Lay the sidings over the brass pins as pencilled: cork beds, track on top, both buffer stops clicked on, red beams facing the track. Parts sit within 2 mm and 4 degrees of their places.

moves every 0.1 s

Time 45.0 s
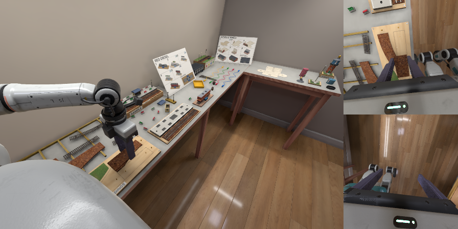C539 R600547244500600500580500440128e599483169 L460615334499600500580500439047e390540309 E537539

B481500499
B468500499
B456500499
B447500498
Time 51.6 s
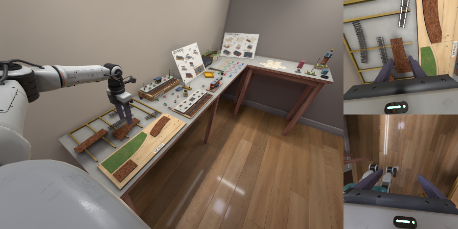C539 R600547244500600500580500440128e599483169 L442624392501600500580499440056e409538327 E537539

hold
hold
hold
hold
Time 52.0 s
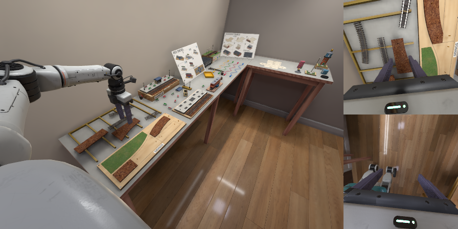C539 R600547244500600500580500440128e599483169 L442624393500600500580500440056e409538327 E537539

L503501505500500500508
L506503509
L506511509
L504518506
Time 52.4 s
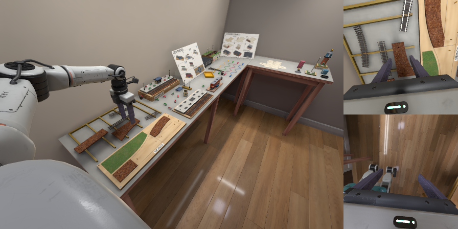C539 R600547244500600500580500440128e599483169 L444627396500600500580500440064e413538330 E537539

L501519503500500501500
L500515501
L500508500
L500503500
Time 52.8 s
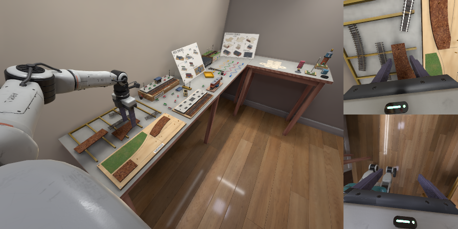C539 R600547244500600500580500440128e599483169 L444632396499600500580500440064e416540331 E537539

hold
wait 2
L501503500
L501506499
L501506499
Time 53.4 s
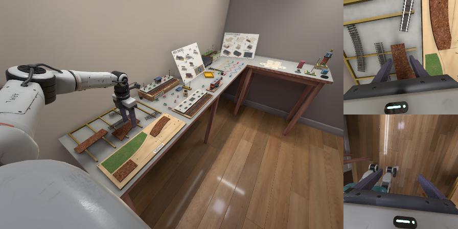C539 R600547244500600500580500440128e599483169 L445634396500600500580500440064e416541331 E537539

L500505500
hold
hold
L500500500
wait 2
L500500500500500500486
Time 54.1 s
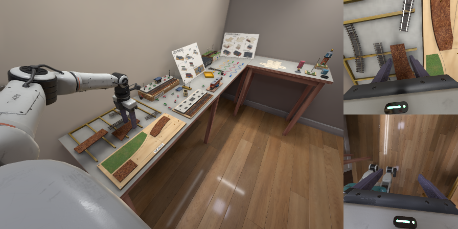C539 R600547244500600500580500440128e599483169 L445635396500600500580500440064e417541331 E537539

hold
hold
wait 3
L500500500500500500495
hold
